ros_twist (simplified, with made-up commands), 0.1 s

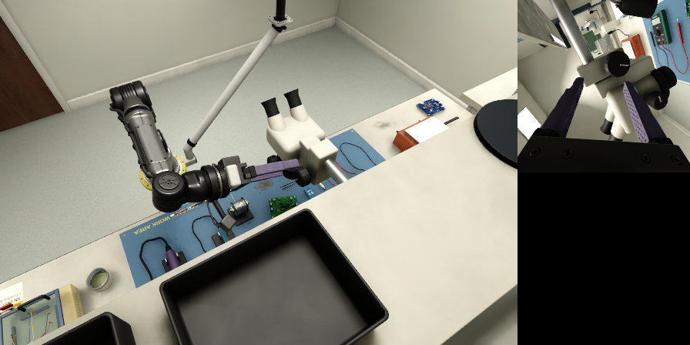R 482 213 439, 8 96 -25, -50 -18 -85, 59. Camera 804 -21 950, -53 29 -80, 49 87 -1

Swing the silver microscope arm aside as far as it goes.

twist: {linear: {x: -0.026, y: 0.092, z: 0.146}, angular: {x: -0.92, y: -0.90, z: -0.14}}
gripper: {position: 0.023}
